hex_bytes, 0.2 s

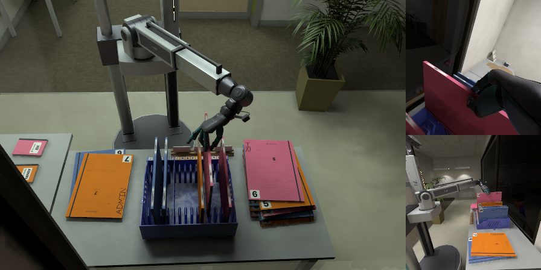R 60 976 773, -6 91 -40, -95 -17 -24, 3, tips 20 46 119, 23 67 123, 3 62 123, -16 128 106, -31 99 99. Base. Camera 1359, 2 76 65, 100 -3 0

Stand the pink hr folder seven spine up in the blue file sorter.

7B27D791A800800800FFF800800800800800800800800800800800800800800800800800800
